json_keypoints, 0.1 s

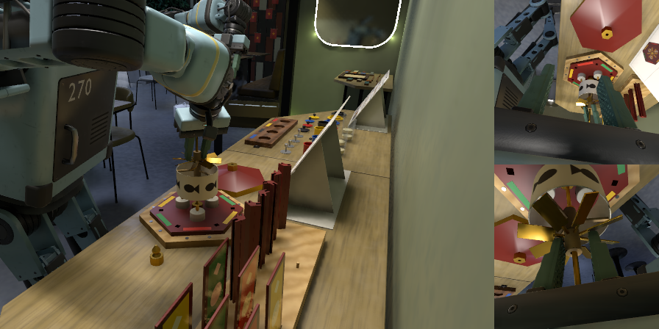R 350 -30 180, -23 33 -92, -83 -56 1, 28. L 356 353 320, -13 -40 -91, 95 -32 1, 50. Base. Camera 533 -796 468, -7 93 -37, 99 10 4
{"right": {"points": [377.7, -69.5, 289.6, 369.5, -16.8, 179.5, 329.9, -43.7, 180.0]}, "left": {"points": [372.0, 400.9, 428.9, 389.8, 341.4, 320.4, 323.2, 364.2, 319.8]}, "base": [0.0, 0.0, 0.000]}

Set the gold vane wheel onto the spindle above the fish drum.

{"right": {"points": [379.1, -68.8, 289.6, 371.4, -15.9, 179.5, 331.4, -42.9, 179.9]}, "left": {"points": [372.8, 401.2, 428.5, 390.5, 341.7, 320.0, 323.9, 364.5, 319.4]}, "base": [0.2, 0.0, 0.000]}
